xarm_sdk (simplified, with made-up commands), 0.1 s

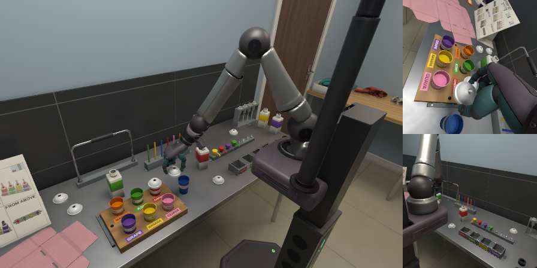R 383 357 183, 0 0 -100, 36 93 -1, 32, tips 15 13 125, 16 78 125, 6 44 67, -10 41 59, -22 41 53. Base. Camera -256 782 828, 64 -57 -52, -64 -77 5
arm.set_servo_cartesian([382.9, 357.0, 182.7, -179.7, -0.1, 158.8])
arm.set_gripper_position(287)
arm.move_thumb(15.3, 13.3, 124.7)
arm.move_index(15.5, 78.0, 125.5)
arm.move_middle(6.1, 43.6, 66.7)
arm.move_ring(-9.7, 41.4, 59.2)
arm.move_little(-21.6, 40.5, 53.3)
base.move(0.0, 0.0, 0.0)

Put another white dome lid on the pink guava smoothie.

arm.set_servo_cartesian([355.4, 397.4, 166.9, -180.1, -0.2, 160.0])
arm.set_gripper_position(156)
arm.move_thumb(15.4, 19.3, 124.4)
arm.move_index(16.0, 72.0, 125.0)
arm.move_middle(6.0, 43.6, 66.6)
arm.move_ring(-9.9, 41.6, 59.7)
arm.move_little(-21.4, 40.6, 53.2)
base.move(-0.1, 0.1, 0.0)
